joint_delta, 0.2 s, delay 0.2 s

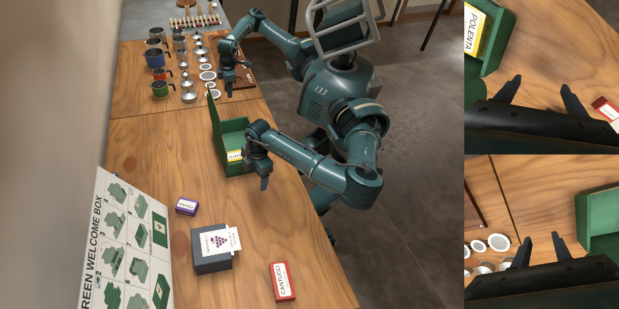R joints 115 61 -103 119 -75 92 -125, 384 -250 913, 0 -1 -100, -4 100 -1, 40. L joints 118 58 -109 118 105 -87 77, 389 237 902, 0 -1 -100, -34 94 0, 79. Torso joints 263. Base. Camera 574 838 1685, -12 -67 -73, -98 20 -2

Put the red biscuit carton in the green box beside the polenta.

L526647452467450462538500 B500500500
